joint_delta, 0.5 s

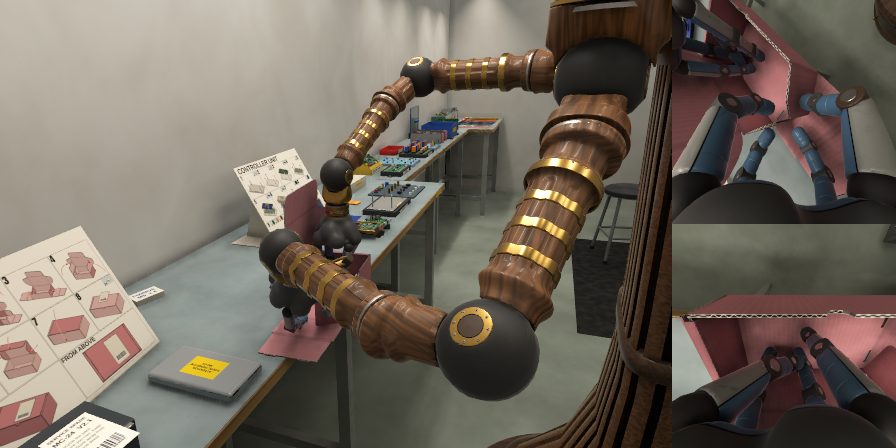R joints 13 93 -121 94 90 -57 27, 633 40 831, 2 2 -100, 60 80 2, 0, tips 0 27 160, 33 16 189, -1 34 190, -32 1 189. L joints 82 54 -100 110 84 -61 21, 611 233 858, 23 -66 -72, -97 -7 -25, 58, tips 0 43 177, 31 0 176, -1 -35 177, -32 0 176. Torso joints 353. Base. Camera 98 1080 1362, 44 -85 -31, -89 -45 -4

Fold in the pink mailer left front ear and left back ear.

R494493491493494501504500t500501498i504492501m500506500r495505501 L502485499496505509479493t500497500i497500500m501504499r503500500 T499 B500500500
